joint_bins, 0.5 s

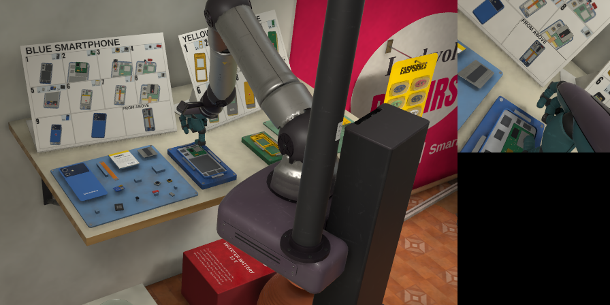R joints 17 65 -17 86 116 19 -114, 604 -259 37, 0 0 -100, 96 -29 0, 30, tips 16 15 108, 16 78 107, 6 43 74, -10 40 65, -22 39 59. Torso joints 857. Base. Camera -525 971 1042, 53 -66 -53, -75 -66 7

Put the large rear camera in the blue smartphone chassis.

116 123 122 147 141 150 100 36 128 136 128 129 118 129 128 128 128 128 128 128 128 128 128 128 128 128 128
